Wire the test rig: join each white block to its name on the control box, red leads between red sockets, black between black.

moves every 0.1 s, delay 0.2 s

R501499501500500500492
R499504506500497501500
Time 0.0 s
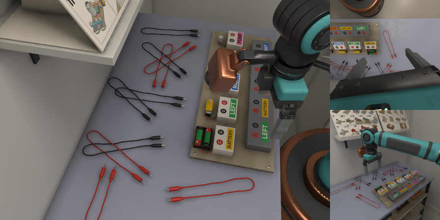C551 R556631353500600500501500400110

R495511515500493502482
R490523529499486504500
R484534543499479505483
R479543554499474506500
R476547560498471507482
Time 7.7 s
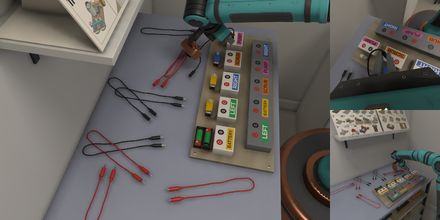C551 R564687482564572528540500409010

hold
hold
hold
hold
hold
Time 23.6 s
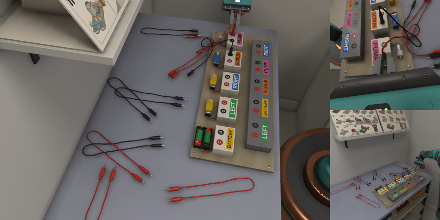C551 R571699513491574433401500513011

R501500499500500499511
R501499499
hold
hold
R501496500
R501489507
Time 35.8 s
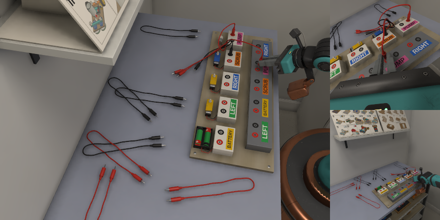C551 R588692461435557549560500580011

hold
hold
R501500501
R500500502
hold
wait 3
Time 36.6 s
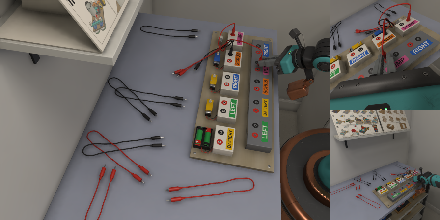C551 R588692461435558549560500580011

R501502500
R501504500
R501506500
R500506500
R500506500
R500507501
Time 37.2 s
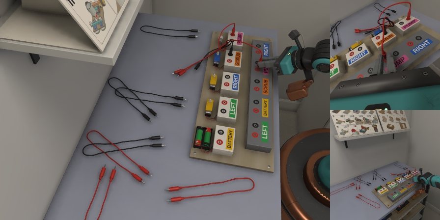C551 R588694461435557549560500580011

R500507501
R500507501
R500508501500500499500
R500508501
R500509501
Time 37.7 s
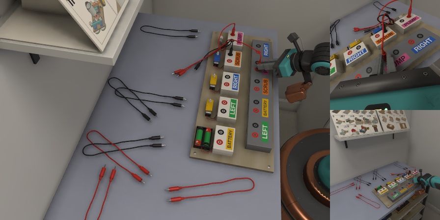C551 R588697461434557549560500580011

R500510501499500499500
R500511501
hold
hold
R500505501
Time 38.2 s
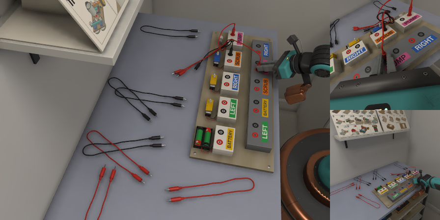C551 R588698461434556549560500580011

R500502501499500498511
hold
R500499501500500499500
hold
R502497499
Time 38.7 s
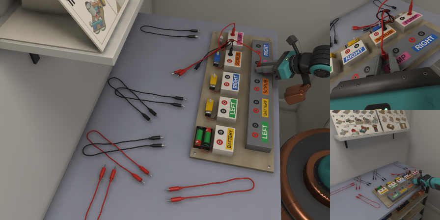C551 R588699461434557549560500580022

R509491494
R515483489500502500503
R517469488498507498500
R513457492496514495500
R503455501493525493500
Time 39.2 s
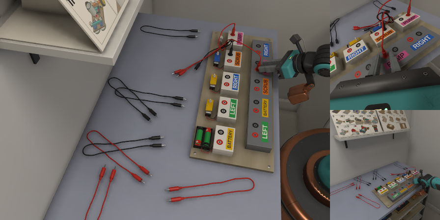C551 R590696459435558550561500580025

R494458510491534492500
R486469516490542492500
R481479519488546492500
R479488520487549494500
R478494520486550495500
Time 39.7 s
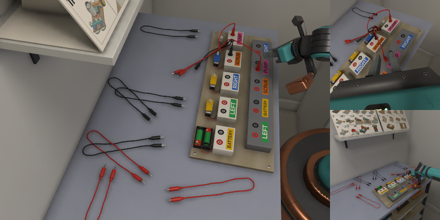C551 R590679461469571564590500544025

R478497520486550498500
R478499519485550499500
R479499519486550502500
R479500519486549504500
R479500518487549506500
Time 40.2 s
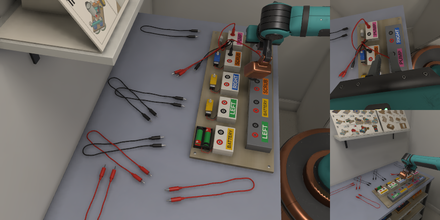C551 R580678469514584552597499474025

R478501518488549508500
R478501518489549510500
R477502518491549511500
R477502518493549513500
R477502518495549513500
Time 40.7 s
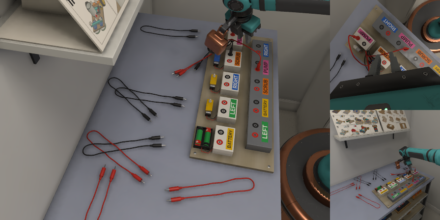C551 R571678477529594519557499418025

R477502518497549514500
R477502519499549515500
R476502519501548515500
R476502519503548515500
R476503519506548515500
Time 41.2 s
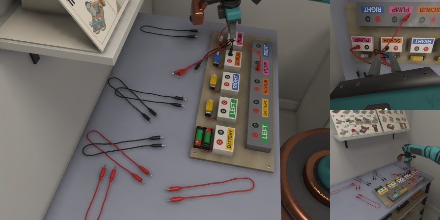C551 R561680485515599498489500401025

R476503519508549514500
R477503519510549513500
R476503520511549512500
R477503520513548510500
R477503520514548508500
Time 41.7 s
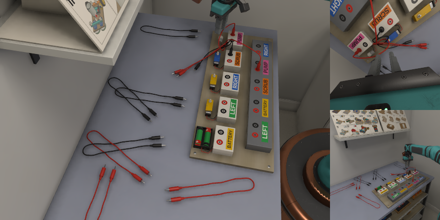C551 R551682494496600505428501431025

R477503520515548506500
R477504521516549505500
R478505520516549502500
R479504520516549500500
R478504520516549498500
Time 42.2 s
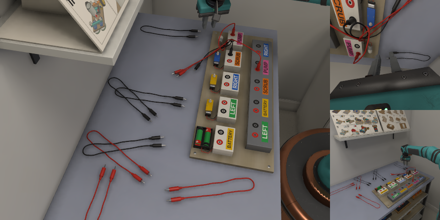C551 R541684503500596528400502494025

R479505520516549496500
R479506520515549493500
R480507520514549491500
R480509520513549489500
R480511519511549488500
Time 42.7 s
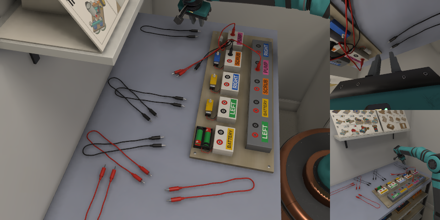C551 R532686511530587538420502560025

R483518518509546487500
R487527517506542488500
R493534513504532490500
R499535509502520493500
R503527505501510496500
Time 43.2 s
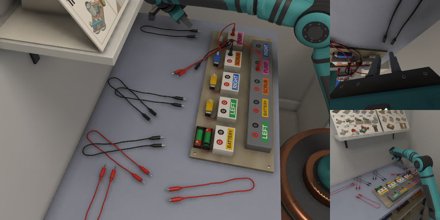C551 R525695519563576518472501596025

R504517502
R503507500
hold
hold
hold
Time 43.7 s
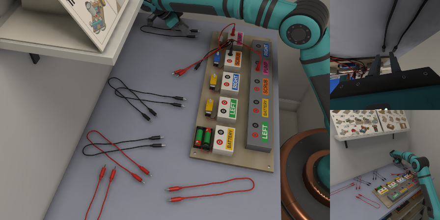C551 R526703521567573513480501598025

hold
hold
R501498498
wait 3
R509505500500499501500
R515512500500498502500
R516518500
R511518499
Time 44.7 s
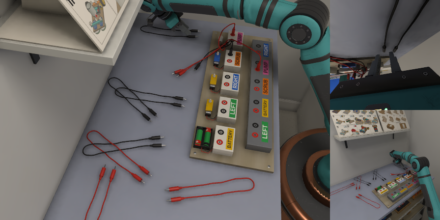C551 R527704520566574513480501598025

R505514499
hold
hold
hold
hold
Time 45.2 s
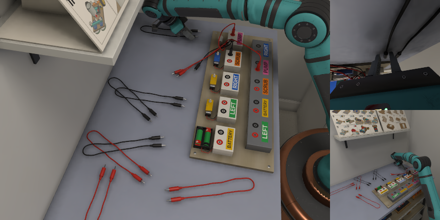C551 R530710520565574514478500598025

R501498500500499500475
hold
hold
R501499499
hold
hold
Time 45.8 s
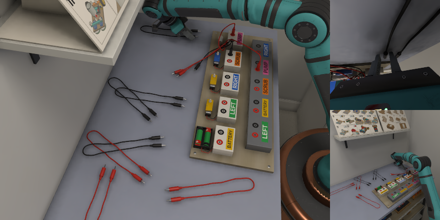C551 R530710521565574515477500597017

hold
hold
R502491499500500502500
R502479498500498504500
R507462497498494509500
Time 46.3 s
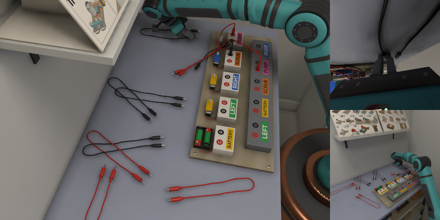C551 R530710520565575515477500597010

R513447494496489516500
R521441492492483524500
R528442489488477530500
R532450487484473534500
R534459485480471534500
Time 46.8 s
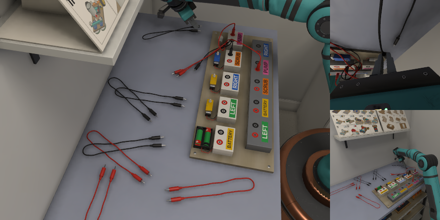C551 R536691518543589517461501592010

R535466484477470533500
R536471484474470531500
R537474484472470529500
R538476484470470526500
R538480483467470523500
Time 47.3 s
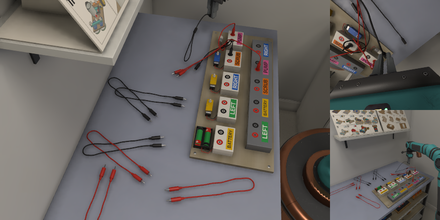C551 R549679513499600497429501570010

R539484482465470520500
R537497483465471516500
R534516485468474512500
R527534489475480508500
R518546492484487504500
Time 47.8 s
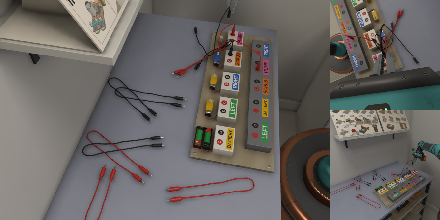C551 R565674505481581444405499531010

R510544495492493501500
R504535497
R502523499
R501513499
hold
